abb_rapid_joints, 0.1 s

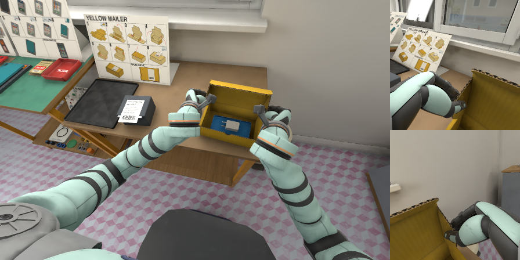R joints 32 13 -31 126 6 -114 150, 538 -107 854, 74 38 -56, 47 -88 2, 1, tips 15 34 104, 17 48 106, 4 46 106. L joints 38 24 -33 124 17 -105 149, 560 92 854, 65 -51 -57, -63 -77 -2, 1, tips 16 -33 104, 17 -47 105, 5 -45 107. Torso joints 149. Base. Head 14 45. Camera 199 21 1242, 49 17 -86, 24 -97 -6
T_ROB_R: MoveAbsJ [32.4,13.0,-30.8,126.2,6.0,-113.8,149.7], vmax, fine, tool0;
T_ROB_R: g_MoveTo 0.7;
T_ROB_R: Set_thumb [15.2,33.8,104.0];
T_ROB_R: Set_index [17.2,48.2,105.9];
T_ROB_R: Set_middle [3.7,45.9,106.2];
T_ROB_L: MoveAbsJ [38.4,24.0,-33.1,124.1,17.3,-104.7,148.9], vmax, fine, tool0;
T_ROB_L: g_MoveTo 0.5;
T_ROB_L: Set_thumb [15.9,-33.0,103.8];
T_ROB_L: Set_index [16.9,-46.8,105.2];
T_ROB_L: Set_middle [4.8,-45.5,106.6];
Set_torso [148.7];
Set_base [0.0,0.0,0.0];
Set_head [14.3,44.8];

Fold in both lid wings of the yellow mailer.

T_ROB_R: MoveAbsJ [28.9,14.8,-34.9,126.3,-1.7,-106.5,150.7], vmax, fine, tool0;
T_ROB_R: g_MoveTo 0.0;
T_ROB_R: Set_thumb [14.9,50.3,96.3];
T_ROB_R: Set_index [17.1,34.3,100.6];
T_ROB_R: Set_middle [3.8,35.4,100.1];
T_ROB_L: MoveAbsJ [34.5,25.3,-36.7,124.7,8.1,-96.5,149.7], vmax, fine, tool0;
T_ROB_L: g_MoveTo 0.0;
T_ROB_L: Set_thumb [14.6,-49.9,96.8];
T_ROB_L: Set_index [16.6,-34.0,100.1];
T_ROB_L: Set_middle [4.4,-35.0,101.6];
Set_base [0.1,0.0,0.0];
Set_head [14.1,44.8];
